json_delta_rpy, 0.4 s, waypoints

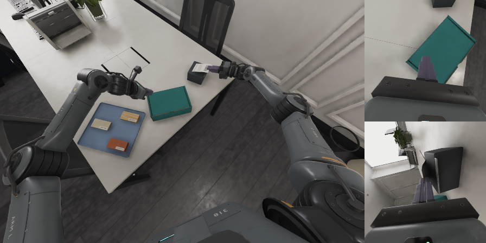R 721 -396 111, 69 68 -24, -17 -17 -97, 0. L 646 7 151, 25 -51 -82, -90 -45 0, 0. Base. Camera 213 -20 714, 35 -13 -93, -35 -94 0

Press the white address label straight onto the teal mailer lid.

{"right": {"position": {"x": -10.1, "y": 19.7, "z": 34.1}, "rotation": {"roll": -0.1, "pitch": 0.0, "yaw": -5.4}}, "left": {"position": {"x": -0.9, "y": -38.1, "z": -0.1}, "rotation": {"roll": 0.0, "pitch": -0.1, "yaw": 0.0}}, "base": {"forward": 0.0, "left": 0.1, "turn_left": 0.0}}
